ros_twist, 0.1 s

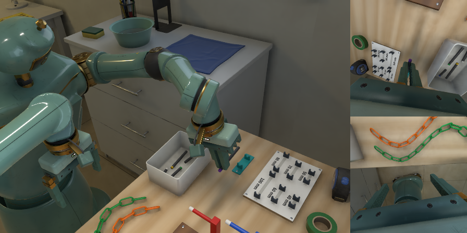R 461 -112 864, 0 0 -100, 0 -100 0, 110. L 740 91 865, 21 13 -97, -97 12 -19, 7. Camera 924 -395 1402, -43 68 -60, 87 49 -7

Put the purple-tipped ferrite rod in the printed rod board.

right_twist: {linear: {x: 0.000, y: 0.000, z: 0.000}, angular: {x: 0.00, y: 0.00, z: 0.00}}
right_gripper: {position: 0.110}
left_twist: {linear: {x: 0.174, y: 0.043, z: -0.105}, angular: {x: -0.05, y: -0.32, z: -0.07}}
left_gripper: {position: 0.000}
